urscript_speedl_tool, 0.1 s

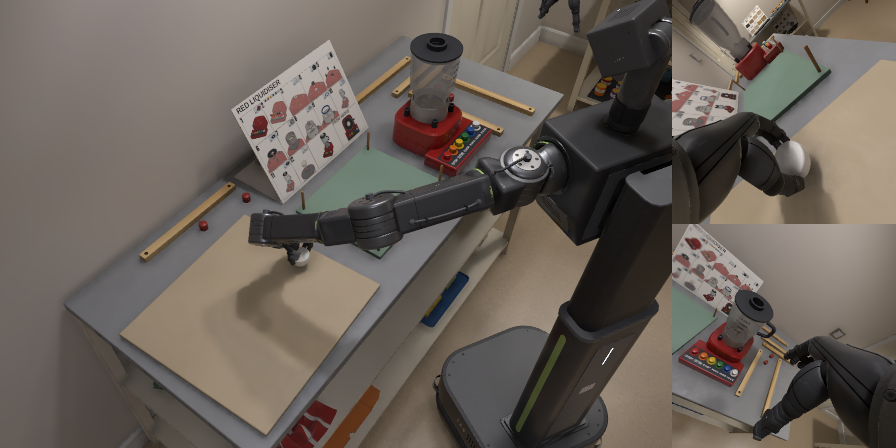R 540 765 1361, 0 100 0, -69 0 72, 81, tips 13 -10 103, 18 88 105, 3 90 105, -11 90 102, -24 88 86. L -108 1158 947, 0 100 0, -56 0 -83, 43, tips 12 -11 105, 20 -66 105, 5 -66 105, -8 -34 51, -17 -33 46. Base. Camera 2051, -1 74 67, 100 1 0

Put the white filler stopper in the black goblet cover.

speedl(in_tool([0.001, -0.004, -0.001, 0.00, 0.00, 0.00]), a=5) # right
rq_move(0) # right
set_thumb([0.000, 0.000, 0.000]) # right
set_index([0.000, 0.000, 0.000]) # right
set_middle([0.000, 0.000, 0.000]) # right
set_ring([0.000, 0.000, 0.000]) # right
set_little([0.000, 0.000, 0.000]) # right
speedl(in_tool([-0.035, -0.123, -0.096, 0.00, 0.00, 0.00]), a=5) # left
rq_move(167) # left
set_thumb([0.000, 0.000, 0.000]) # left
set_index([0.000, 0.000, 0.000]) # left
set_middle([0.000, 0.000, 0.000]) # left
set_ring([0.000, 0.000, 0.000]) # left
set_little([0.000, 0.000, 0.000]) # left
set_base([0.000, 0.000, 0.00])
